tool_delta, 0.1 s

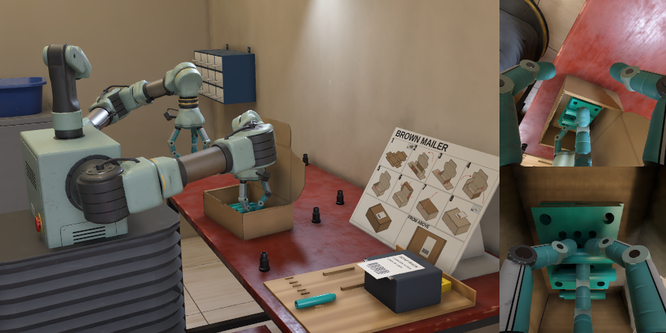R -12 556 1589, 0 100 0, -100 0 1, 17, tips 0 -16 145, 12 4 144, -18 11 146. L -193 434 1751, 0 100 0, 10 0 100, 67, tips 0 41 144, 36 -20 144, -36 -20 144. Base. Camera 604, -1 26 96, 100 3 0

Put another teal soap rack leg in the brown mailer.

R500499504500500500485t499501500i493502498m513494494 L500500500500500500499t500500500i500500500m500500500 B500500500
